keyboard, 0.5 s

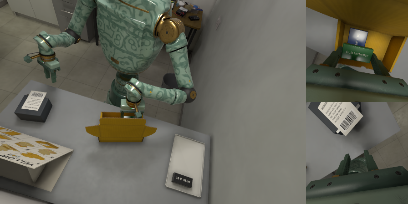R -409 783 617, -8 97 -24, -82 7 57, 39. L 36 779 415, 1 98 -18, -100 0 -7, 77. Base. Camera 901, 16 82 56, 98 -19 0

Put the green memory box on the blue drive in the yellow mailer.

L> f68 s5 x3
